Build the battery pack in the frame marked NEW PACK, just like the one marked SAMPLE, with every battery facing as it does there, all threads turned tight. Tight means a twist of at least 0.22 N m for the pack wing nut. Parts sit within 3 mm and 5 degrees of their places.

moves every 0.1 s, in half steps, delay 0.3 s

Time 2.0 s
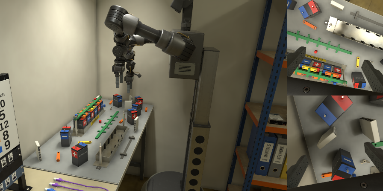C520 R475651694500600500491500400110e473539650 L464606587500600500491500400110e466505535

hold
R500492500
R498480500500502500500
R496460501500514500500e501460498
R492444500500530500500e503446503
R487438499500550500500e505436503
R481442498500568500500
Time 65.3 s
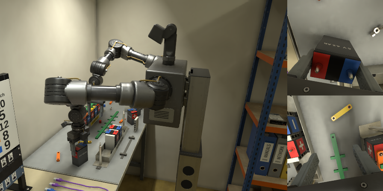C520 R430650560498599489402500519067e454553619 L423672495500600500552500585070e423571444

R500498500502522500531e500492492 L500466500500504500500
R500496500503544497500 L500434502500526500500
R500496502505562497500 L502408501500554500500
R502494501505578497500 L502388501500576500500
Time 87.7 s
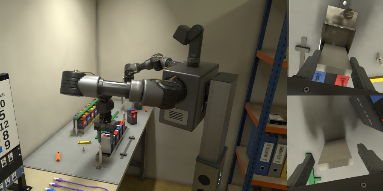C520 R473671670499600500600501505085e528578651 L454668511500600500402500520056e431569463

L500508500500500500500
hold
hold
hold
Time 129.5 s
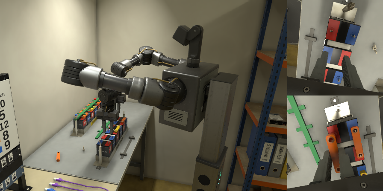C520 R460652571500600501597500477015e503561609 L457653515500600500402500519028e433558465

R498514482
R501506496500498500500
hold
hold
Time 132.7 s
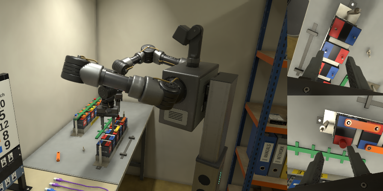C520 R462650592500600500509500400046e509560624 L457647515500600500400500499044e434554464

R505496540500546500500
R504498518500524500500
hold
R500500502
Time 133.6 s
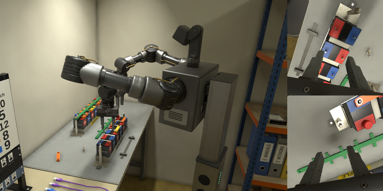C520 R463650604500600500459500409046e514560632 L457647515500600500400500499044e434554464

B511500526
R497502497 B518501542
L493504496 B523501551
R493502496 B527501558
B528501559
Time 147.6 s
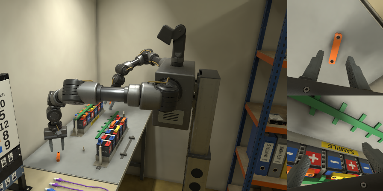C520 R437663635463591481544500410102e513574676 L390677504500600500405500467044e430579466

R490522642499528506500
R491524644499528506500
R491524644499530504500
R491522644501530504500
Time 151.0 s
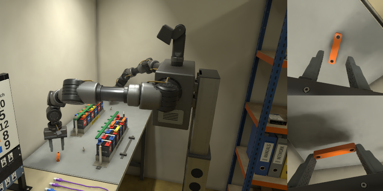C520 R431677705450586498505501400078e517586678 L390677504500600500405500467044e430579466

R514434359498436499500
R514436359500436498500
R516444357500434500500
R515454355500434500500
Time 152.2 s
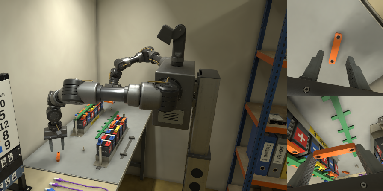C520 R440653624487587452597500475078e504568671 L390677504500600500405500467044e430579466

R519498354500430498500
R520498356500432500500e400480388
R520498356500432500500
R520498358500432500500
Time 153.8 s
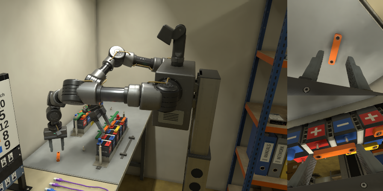C520 R453655529549587490520500598078e460560578 L390677503500600500405500467044e430579466

hold
R502506500 L500516500
R504514499 L502534500
R504522499502498500500 L502550500
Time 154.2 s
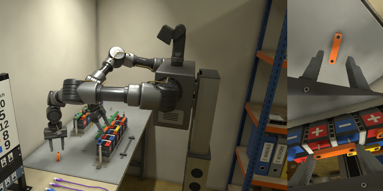C520 R453656529549587490520500598078e460560578 L390677504500600500405500467044e430579466

R502524500 L500552498
R500520500 L500542500
R502514500500500500513e495520505 L500526500500502502467
hold
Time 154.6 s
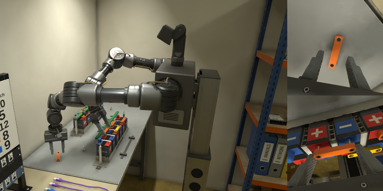C520 R453659528549587491519500598078e460563576 L390683504500600500405500467044e431585468

hold
hold
hold
hold
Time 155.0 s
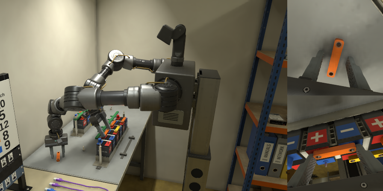C520 R454661528549587491519500598086e459565577 L390688504499600500405500468038e431587468

R500498500 L500496500
R500484500 L500484500500500500495
R499468504500502500500 L506466501500500500504
R497452521501512504500 L540444503500508500500e496442466
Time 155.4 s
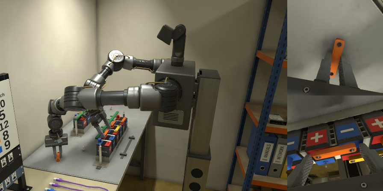C520 R454661528549587491519499598091e459565576 L390688504499600500405500468015e431587468

R496448544502524508500 L578426508500516500500
R492460578503540514500 L607416510498522499500
R490478605506554517460 L619416515500524498500
R484494627508564519460 L624416514500526498500
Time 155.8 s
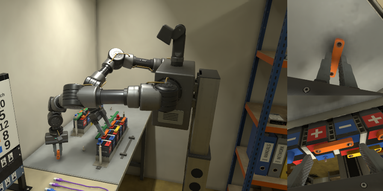C520 R453656529548587490521499598091e459562579 L392683504499600500405500469015e430582465

R484500633512568518460 L624418514500528498500
R484504633514568517470e546492643 L626422512500528498500e511434487
R484504633516568517500e552490625 L628428511500528498500
R486508633518568514500e554492609 L632446512500528498500
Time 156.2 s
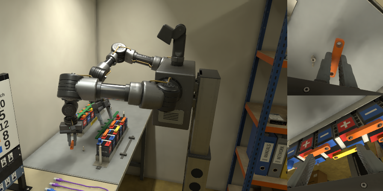C520 R450651550531593479556500583067e463557615 L416665507499600500401499486015e432566454

R486516635519568512500 L637466513500528498500
R487536630521564510500 L630494513500526498500
R486552624520560506500 L613512510500524498500
R488570616519556504500 L580524508500518498500
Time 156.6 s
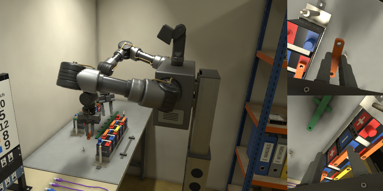C520 R448652575512597479587500550044e473556637 L440653509499600500400499505015e433556456

R490578613519556502500e516546535 L548526505500512498500
R492580607519552502500e513544528 L521518501
R494574598516548500500e508542519 L508508500
R497558575515536501500e508538517
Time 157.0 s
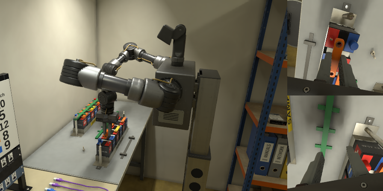C520 R445663599502599489599500512044e479563648 L459655511499600500402499519015e432559464

R497538550510524500500e508534515
R498518525506512501500
hold
hold
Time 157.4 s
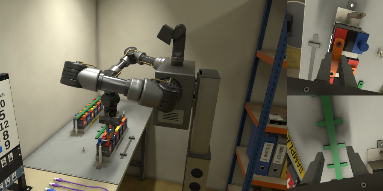C520 R444675616500600499599500484044e480571651 L461657511500600500402500520015e432560465

R501498498500500500500
hold
R500506500 L500502500
R500518500 L500506500
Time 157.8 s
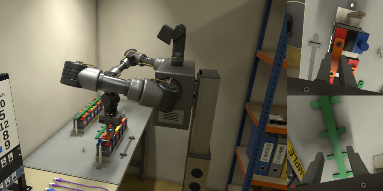C520 R444677618500600501598500480044e480572652 L461657511500600500402500520015e432560465

R502530500 L500512498
R501536498498500500500e501538506 L498518499
R500536498e503542505 L498522499
R502536500e500538502 L500520500
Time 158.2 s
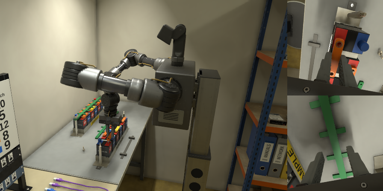C520 R444679618500600500598500480044e480574651 L461657511500600500402500520015e432561465

R502530501e498528499 L502516500
R500520500 L500510500
R500512500500500500466 L500506500500498500513
hold
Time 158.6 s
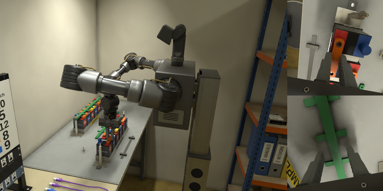C520 R444686618500600500598500480044e480581652 L461661511500600500402500520015e431564466

L500502500
hold
hold
hold
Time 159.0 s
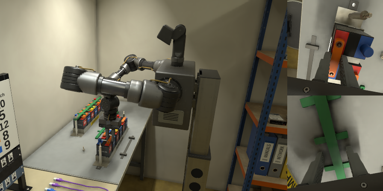C520 R444688618500600500598500480035e480582652 L461662511500600500402500519026e431565466

R502490500 L500490500
R502472500 L500474500
R506440492 L486456503500494500500
R520406479 L465446510500482500500
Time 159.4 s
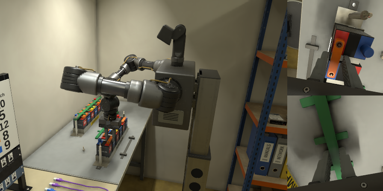C520 R444688618500600500598500480018e480582652 L461662511500600500402500519028e431565466

R533380464e514420509 L431454520500466500516e508458480
R541368456e515410505 L398474528500450500500e506476488
R547374448e511412495 L377494535500440500500
R555394436 L371506536500436500500
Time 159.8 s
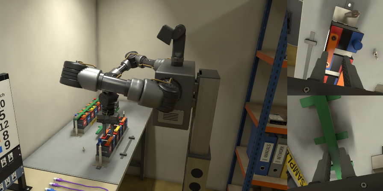C520 R446676616499600500598501480018e482576653 L457654512500600500401500512028e432560464

R560420416 L386508533500444500500
R566450394 L415506524500458500500
R561474375 L452504513500476502500
R547488360e429480389 L479502505500488502500
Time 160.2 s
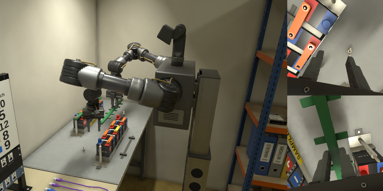C520 R457652603499600500598501480018e483558652 L432653519501600500404501471044e432558464

R527494352
R506498349
R493502356
R483508373
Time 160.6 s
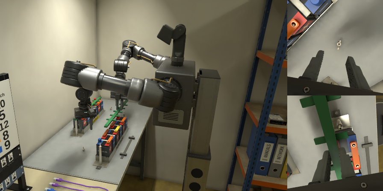C520 R466649579500600500598501480018e471554633 L426654521500600500408500460044e432560465

R484514403
R488516441
R494512473
R498506492
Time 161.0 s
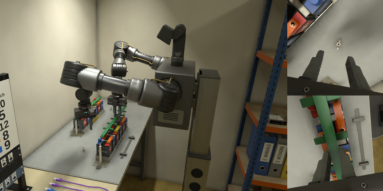C520 R464650554500600500598500480018e462556610 L425654521500600500408500460044e432560465

hold
hold
R500500500
hold
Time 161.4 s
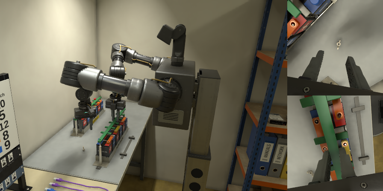C520 R463652551500600500598500480018e461558606 L426654521500600500408500460044e432560465

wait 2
R500500502
hold
R500500500
hold
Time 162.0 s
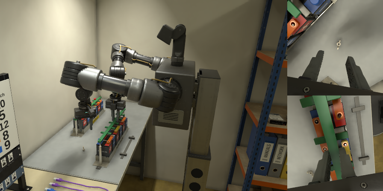C520 R463652551500600500598500480018e461558606 L426654521500600500408500460044e432560465

hold
R500502500
R500506500
R500512498
R501514498
R501514498
R502510500e499502496
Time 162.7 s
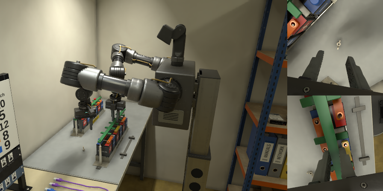C520 R463653551500600500598500480018e461558606 L426654521500600500408500460044e432560465

hold
hold
hold
hold
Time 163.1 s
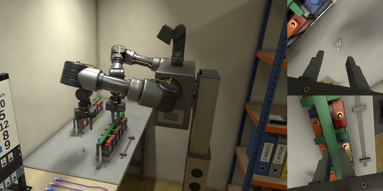C520 R463656551500600500598500480018e460560605 L425654521500600500408500460044e432560465

R500504500
R500508500
R500516500
R500518500
R500516502
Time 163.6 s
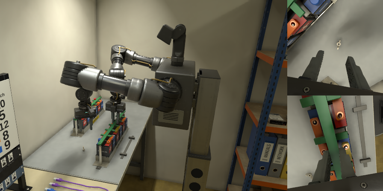C520 R463656551500600500598500480018e460561605 L426654521500600500408500460044e432560465

R502510500498498500512
hold
R502502500
R500502500500500500500
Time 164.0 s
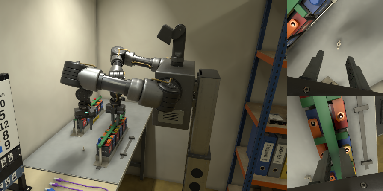C520 R463659551500600500598500480018e460563605 L426654521500600500408500460044e432560465

R500498500 L500502500
R500486500 L498512500
R499472506 L494526501
R491462541500502500500 L489550505
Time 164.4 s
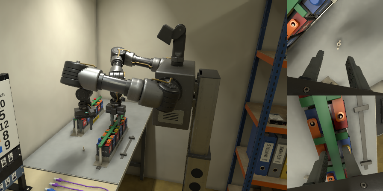C520 R463659551500600499598500481030e460563605 L426654521500600500408500460044e432560465

R484462580500506500514 L483570506
R476476618500508500500 L481584507
R473490640500508500500e550486626 L481584507e495554522
R473498648500508500500e558492626 L485566508
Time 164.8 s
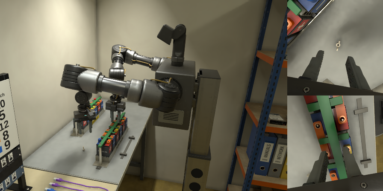C520 R462654555500600499598500480030e461560608 L424660521500600500408500460044e432563466

R471500647500510500500 L490544502
R473504646502510500500 L496522499
R472512644502508500500
R471520647502508500500 L500502500
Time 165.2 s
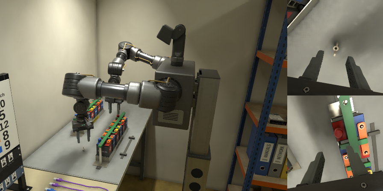C520 R456652584500600499596500474044e473557637 L421675522500600500408500460044e431575471

R470524643500510500500e563518576
R472528642500510500500e558516562
R472528642502510501500e551516552
R472528644502508501500e543520541
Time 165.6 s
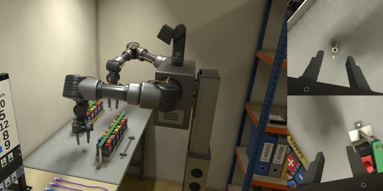C520 R450655611500600499595499468044e485561654 L420676522500600500408500460044e431576471

R472528642502508501500e534520533
R470530645500508500500e524520523
R470530643502508500500e517534519
R471530638502508501500e507540511
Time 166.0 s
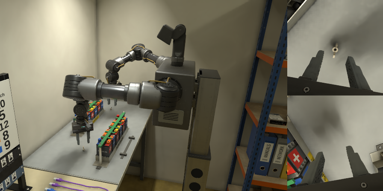C520 R445661638500600499593500463044e494564663 L421676522500600500408500460044e431575471

R473534632502510501500
R478542608
R483548576500504500500e477552489
R489546540500502500500
